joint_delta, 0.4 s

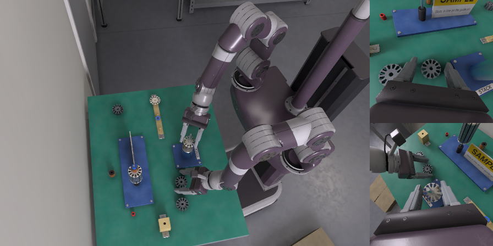R joints -11 -7 49 120 122 26 25, 381 -41 145, 42 46 -78, 74 -68 0, 47. L joints -6 22 61 96 147 47 1, 450 59 22, 58 -46 -67, -62 -78 0, 70. Torso joints 668. Base. Camera 696 417 1225, -26 -43 -86, -91 40 8

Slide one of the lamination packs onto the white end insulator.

R503528626410596539389490 L501505500496498500501440 B500500500
